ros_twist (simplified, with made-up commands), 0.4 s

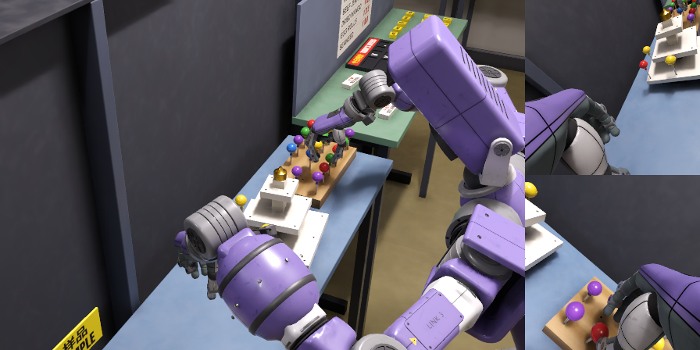R 511 -258 112, 0 0 -100, 99 17 0, 28, tips 15 25 124, 24 68 126, 6 68 126, -10 40 66. L 489 360 216, 0 0 -100, -77 64 0, 42, tips 15 -18 124, 24 -75 126, 6 -75 126, -10 -41 66. Camera 50 1063 980, 36 -75 -55, -90 -44 2

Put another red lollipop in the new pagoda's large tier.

right_twist: {linear: {x: 0.000, y: 0.000, z: -0.049}, angular: {x: 0.00, y: 0.00, z: 0.00}}
right_gripper: {position: 0.027}
right_thumb: {thumb_x: 0.000, thumb_y: 0.002, thumb_z: 0.000}
right_index: {index_x: 0.000, index_y: -0.005, index_z: 0.000}
right_middle: {middle_x: 0.000, middle_y: -0.005, middle_z: 0.000}
right_ring: {ring_x: 0.000, ring_y: 0.000, ring_z: 0.000}
left_twist: {linear: {x: 0.000, y: 0.000, z: 0.000}, angular: {x: 0.00, y: 0.00, z: 0.00}}
left_gripper: {position: 0.042}
left_thumb: {thumb_x: 0.000, thumb_y: 0.000, thumb_z: 0.000}
left_index: {index_x: 0.000, index_y: 0.000, index_z: 0.000}
left_middle: {middle_x: 0.000, middle_y: 0.000, middle_z: 0.000}
left_ring: {ring_x: 0.000, ring_y: 0.000, ring_z: 0.000}
